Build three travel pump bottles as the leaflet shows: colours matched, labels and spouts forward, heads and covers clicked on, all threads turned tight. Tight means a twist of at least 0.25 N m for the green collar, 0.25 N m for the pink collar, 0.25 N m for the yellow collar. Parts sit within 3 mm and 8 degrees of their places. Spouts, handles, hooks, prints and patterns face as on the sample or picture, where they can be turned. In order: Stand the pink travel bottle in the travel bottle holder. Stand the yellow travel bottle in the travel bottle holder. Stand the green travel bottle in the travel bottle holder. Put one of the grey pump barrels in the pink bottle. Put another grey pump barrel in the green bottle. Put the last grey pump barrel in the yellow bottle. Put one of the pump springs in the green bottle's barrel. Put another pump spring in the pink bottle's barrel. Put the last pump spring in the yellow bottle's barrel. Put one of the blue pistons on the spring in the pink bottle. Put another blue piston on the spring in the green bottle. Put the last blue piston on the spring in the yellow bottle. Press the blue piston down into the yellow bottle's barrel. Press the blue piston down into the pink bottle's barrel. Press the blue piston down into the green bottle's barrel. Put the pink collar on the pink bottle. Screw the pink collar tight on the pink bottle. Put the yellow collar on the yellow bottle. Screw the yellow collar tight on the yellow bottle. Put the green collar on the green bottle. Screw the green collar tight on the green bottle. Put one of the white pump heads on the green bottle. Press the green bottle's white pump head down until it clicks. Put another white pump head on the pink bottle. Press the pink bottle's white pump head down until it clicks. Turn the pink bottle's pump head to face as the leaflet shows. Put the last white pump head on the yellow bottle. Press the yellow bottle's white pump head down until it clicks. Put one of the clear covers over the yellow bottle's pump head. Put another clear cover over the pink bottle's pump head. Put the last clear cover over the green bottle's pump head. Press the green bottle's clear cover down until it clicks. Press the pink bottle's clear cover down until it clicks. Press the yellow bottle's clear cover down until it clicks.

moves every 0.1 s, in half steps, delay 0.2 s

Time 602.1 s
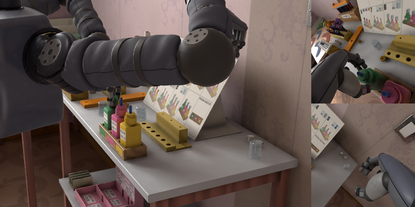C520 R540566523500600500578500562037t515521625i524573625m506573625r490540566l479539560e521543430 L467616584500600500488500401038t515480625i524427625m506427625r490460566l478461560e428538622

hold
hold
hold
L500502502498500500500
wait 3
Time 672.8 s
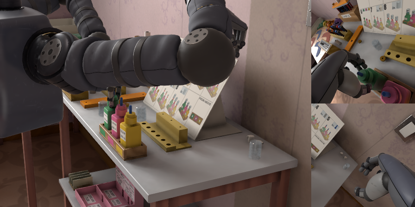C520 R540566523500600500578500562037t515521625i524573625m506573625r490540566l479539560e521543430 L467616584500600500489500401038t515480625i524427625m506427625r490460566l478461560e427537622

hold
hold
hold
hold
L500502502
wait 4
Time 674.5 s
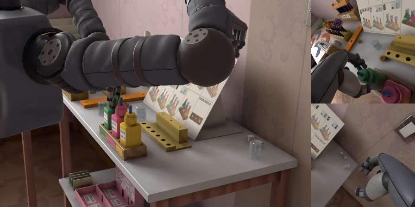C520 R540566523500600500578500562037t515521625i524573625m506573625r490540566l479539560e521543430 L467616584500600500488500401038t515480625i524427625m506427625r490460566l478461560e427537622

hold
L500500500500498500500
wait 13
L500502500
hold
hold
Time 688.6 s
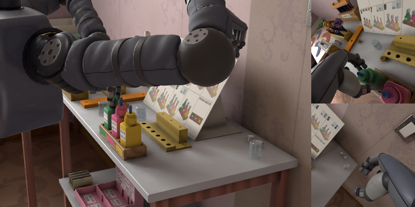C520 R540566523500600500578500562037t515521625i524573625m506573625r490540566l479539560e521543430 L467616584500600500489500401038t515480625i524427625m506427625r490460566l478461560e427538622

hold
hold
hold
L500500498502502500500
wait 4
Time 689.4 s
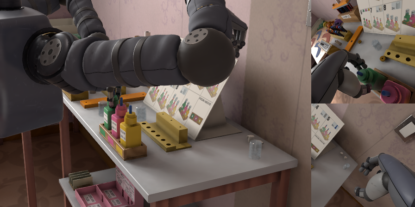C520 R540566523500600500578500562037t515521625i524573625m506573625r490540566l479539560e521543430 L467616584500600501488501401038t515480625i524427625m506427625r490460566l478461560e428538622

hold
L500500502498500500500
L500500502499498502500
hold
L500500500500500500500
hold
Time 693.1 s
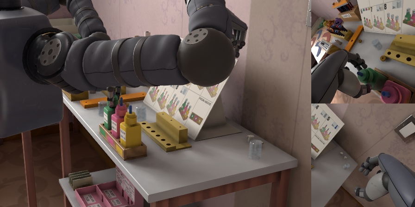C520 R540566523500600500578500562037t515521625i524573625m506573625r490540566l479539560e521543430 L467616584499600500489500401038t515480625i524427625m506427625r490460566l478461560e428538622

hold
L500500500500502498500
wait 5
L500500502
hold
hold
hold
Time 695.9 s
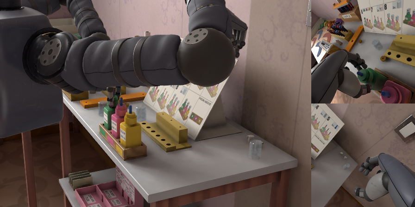C520 R540566523500600500578500562037t515521625i524573625m506573625r490540566l479539560e521543430 L467616584499600501489501401038t515480625i524427625m506427625r490460566l478461560e428538622

hold
L500500500
hold
hold
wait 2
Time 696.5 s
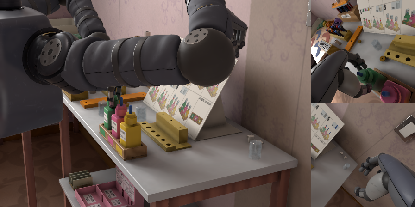C520 R540566523500600500578500562037t515521625i524573625m506573625r490540566l479539560e521543430 L467616584500600500488500401038t515480625i524427625m506427625r490460566l478461560e427538622

hold
hold
hold
hold
L498500500
hold
hold
L500500500500498500500
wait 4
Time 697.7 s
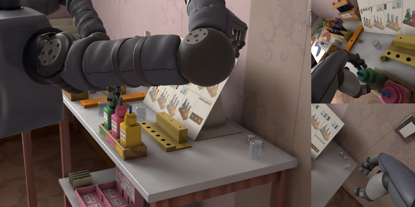C520 R540566523500600500578500562037t515521625i524573625m506573625r490540566l479539560e521543430 L467616584500600500489500401038t515480625i524427625m506427625r490460566l478461560e428538622

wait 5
L500500500500502500500
hold
hold
hold
hold
L500498500
hold
hold
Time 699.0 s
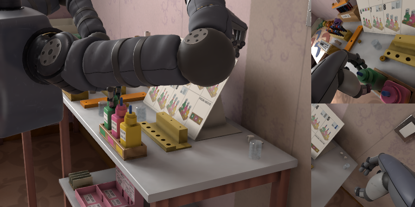C520 R540566523500600500578500562037t515521625i524573625m506573625r490540566l479539560e521543430 L467616584500600500488500401038t515480625i524427625m506427625r490460566l478461560e428538622

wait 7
L498500500500498500500
L498502500
hold
hold
hold
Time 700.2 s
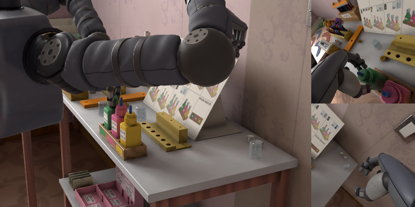C520 R540566523500600500578500562037t515521625i524573625m506573625r490540566l479539560e521543430 L467616584500600500489500401038t515480625i524427625m506427625r490460566l478461560e428538622

hold
hold
hold
L500498500
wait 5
L500500500500502500500
hold
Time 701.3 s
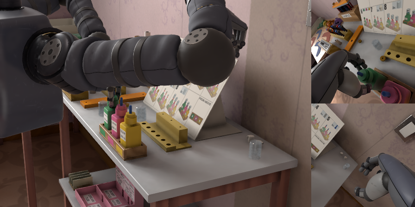C520 R540566523500600500578500562037t515521625i524573625m506573625r490540566l479539560e521543430 L467616584500600500489500401038t515480625i524427625m506427625r490460566l478461560e428538622

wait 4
L500502500
hold
hold
hold
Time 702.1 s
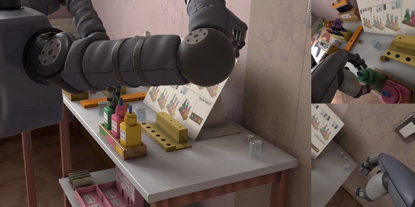C520 R540566523500600500578500562037t515521625i524573625m506573625r490540566l479539560e521543430 L467616584500600500488500401038t515480625i524427625m506427625r490460566l478461560e427538622

hold
hold
L500498500
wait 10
L500498502500498500500
hold
L498500500
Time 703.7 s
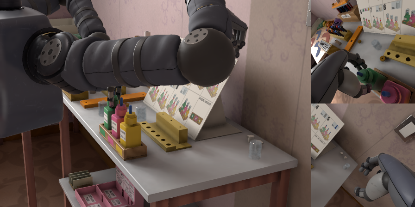C520 R540566523500600500578500562037t515521625i524573625m506573625r490540566l479539560e521543430 L467616584500600500488500401038t515480625i524427625m506427625r490460566l478461560e427538622

hold
hold
hold
hold
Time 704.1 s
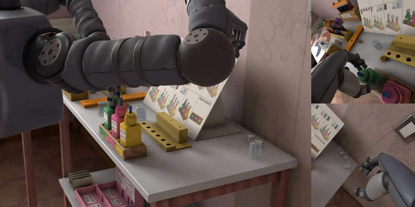C520 R540566523500600500578500562037t515521625i524573625m506573625r490540566l479539560e521543430 L467616584500600500489500401038t515480625i524427625m506427625r490460566l478461560e427538622

hold
hold
L501500498
hold
L500500500
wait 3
L500500500500502500500
hold
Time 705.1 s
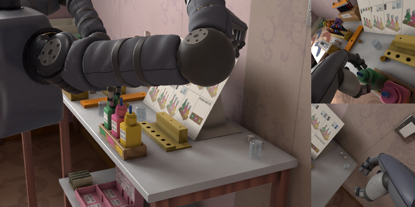C520 R540566523500600500578500562037t515521625i524573625m506573625r490540566l479539560e521543430 L467616584500600500489500401038t515480625i524427625m506427625r490460566l478461560e428538622

L498500500
hold
hold
hold
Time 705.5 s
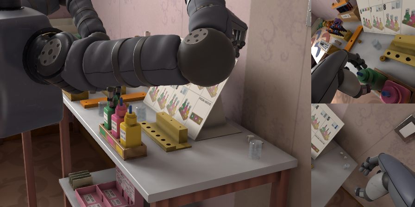C520 R540566523500600500578500562037t515521625i524573625m506573625r490540566l479539560e521543430 L467616584500600500488500401038t515480625i524427625m506427625r490460566l478461560e427538622

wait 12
L501498498502498500500
hold
hold
hold
hold
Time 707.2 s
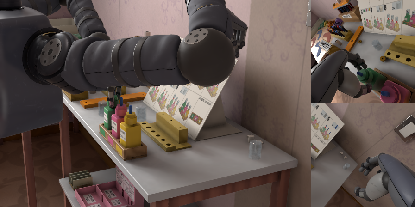C520 R540566523500600500578500562037t515521625i524573625m506573625r490540566l479539560e521543430 L467616584500600501489501401038t515480625i524427625m506427625r490460566l478461560e428538622

hold
hold
L499502502498500500500
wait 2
L498500500500502500500
hold
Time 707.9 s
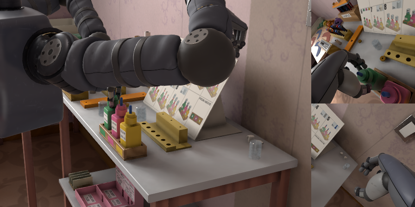C520 R540566523500600500578500562037t515521625i524573625m506573625r490540566l479539560e521543430 L467616584500600500489500401038t515480625i524427625m506427625r490460566l478461560e428538622

hold
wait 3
L502498500
hold
hold
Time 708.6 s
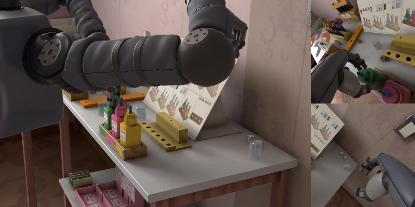C520 R540566523500600500578500562037t515521625i524573625m506573625r490540566l479539560e521543430 L467616584500600500488500401038t515480625i524427625m506427625r490460566l478461560e427538623

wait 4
L498502499500498500500
hold
hold
hold
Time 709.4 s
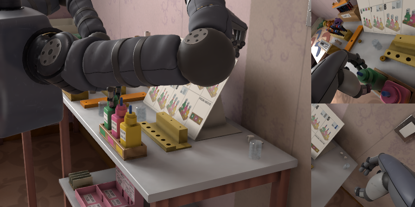C520 R540566523500600500578500562037t515521625i524573625m506573625r490540566l479539560e521543430 L467616584500600500489500401038t515480625i524427625m506427625r490460566l478461560e428538622

hold
hold
L500498500
L500498502500502500500
Le500492498
L500500500
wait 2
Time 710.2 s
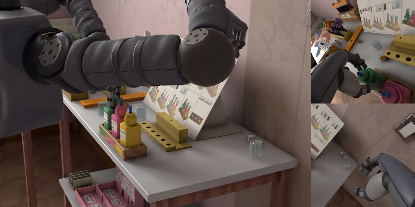C520 R540566523500600500578500562037t515521625i524573625m506573625r490540566l479539560e520543430 L467616584500600500488500401038t515480625i524427625m506427625r490460566l478461560e427538622

hold
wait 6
L500500500502498500500
hold
hold
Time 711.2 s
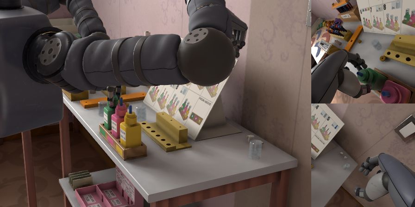C520 R540566523500600500578500562037t515521625i524573625m506573625r490540566l479539560e520543430 L467616584500600500488500401038t515480625i524427625m506427625r490460566l478461560e428537622

hold
hold
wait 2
L498500500498500499500
hold
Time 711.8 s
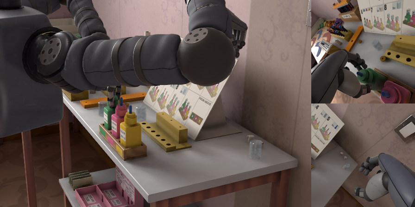C520 R540566523500600500578500562037t515521625i524573625m506573625r490540566l479539560e520543430 L467616584500600501489501401038t515480625i524427625m506427625r490460566l478461560e428537622

hold
L500500500500502500500
hold
hold
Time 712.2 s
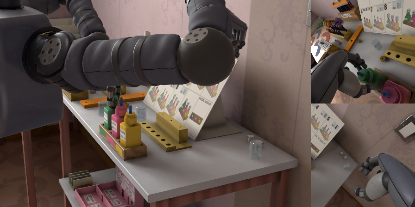C520 R540566523500600500578500562037t515521625i524573625m506573625r490540566l479539560e520543430 L467616584501600500489500401038t515480625i524427625m506427625r490460566l478461560e427537622

hold
hold
hold
L500498500500500502500
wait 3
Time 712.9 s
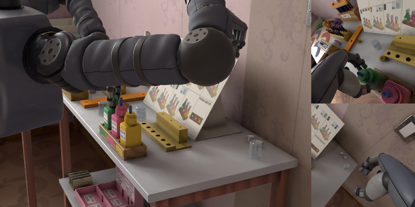C520 R540566523500600500578500562037t515521625i524573625m506573625r490540566l479539560e520543430 L467616584500600500488500401038t515480625i524427625m506427625r490460566l478461560e427537622

hold
hold
L500502498
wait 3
L500500500
hold
L500500500500498500500
L500500502
hold
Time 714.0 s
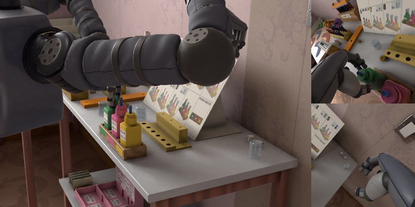C520 R540566523500600500578500562037t515521625i524573625m506573625r490540566l479539560e520543430 L467616584500600500488500401038t515480625i524427625m506427625r490460566l478461560e428537622

hold
hold
L500498500
hold
hold
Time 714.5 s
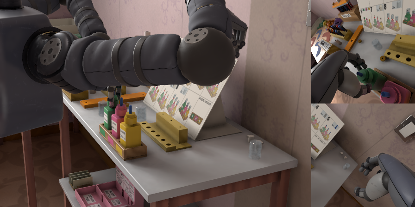C520 R540566523500600500578500562037t515521625i524573625m506573625r490540566l479539560e520543430 L467616584500600500489500401038t515480625i524427625m506427625r490460566l478461560e428538622

L498500500
L498500500500502498500
hold
L500500500500500500500
hold
